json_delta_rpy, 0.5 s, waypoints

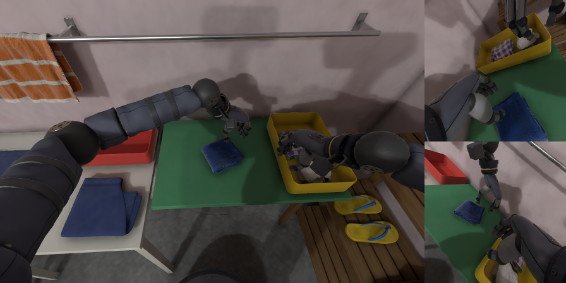R 436 -210 973, 9 13 -99, 91 38 14, 33, tips 15 23 124, 21 71 125, 4 71 125, -12 72 122, -28 74 110. L 564 -78 923, -2 3 -100, -45 89 4, 46, tips 15 -16 125, 21 -77 125, 4 -78 125, -13 -78 121, -27 -80 109. Base. Head 0 50. Camera 128 -1 1417, 64 0 -77, 0 -100 0

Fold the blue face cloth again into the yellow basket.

{"right": {"position": {"x": -0.2, "y": 0.3, "z": 0.1}, "rotation": {"roll": -0.1, "pitch": 0.0, "yaw": 0.0}, "thumb": {"thumb_x": 0.1, "thumb_y": -0.2, "thumb_z": 0.0}, "index": {"index_x": 0.0, "index_y": 0.1, "index_z": 0.0}, "middle": {"middle_x": 0.0, "middle_y": -0.1, "middle_z": 0.0}, "ring": {"ring_x": -0.1, "ring_y": 0.8, "ring_z": 0.0}, "little": {"little_x": -0.1, "little_y": -0.2, "little_z": 0.0}}, "left": {"position": {"x": -41.2, "y": 73.4, "z": -23.6}, "rotation": {"roll": -16.3, "pitch": -8.1, "yaw": -0.7}, "grip": 0.50, "thumb": {"thumb_x": 0.0, "thumb_y": 0.4, "thumb_z": 0.0}, "index": {"index_x": 0.0, "index_y": -1.0, "index_z": 0.0}, "middle": {"middle_x": 0.0, "middle_y": -0.7, "middle_z": 0.0}, "ring": {"ring_x": 0.0, "ring_y": -0.7, "ring_z": 0.0}, "little": {"little_x": 0.0, "little_y": -1.8, "little_z": 0.0}}}
